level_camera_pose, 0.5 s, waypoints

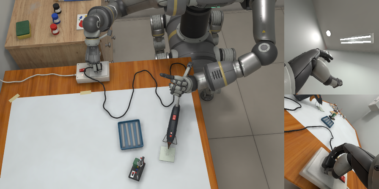R -232 1057 806, -4 100 -1, 5 -1 -100, 27, tips 12 17 104, 22 56 104, 5 57 104, -9 36 47, -19 35 42. L 66 831 576, -82 -57 -6, -39 47 79, 62, tips 13 -2 104, 20 -77 105, 6 -77 105, -8 -34 56, -18 -32 50. Camera 1116, -2 85 53, 100 3 0
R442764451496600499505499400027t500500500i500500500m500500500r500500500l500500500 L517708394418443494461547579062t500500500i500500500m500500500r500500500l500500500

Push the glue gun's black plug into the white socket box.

R442764452497600500506501400013t507545478i496479492m499479490 L516708394418444493462547579062r500500499
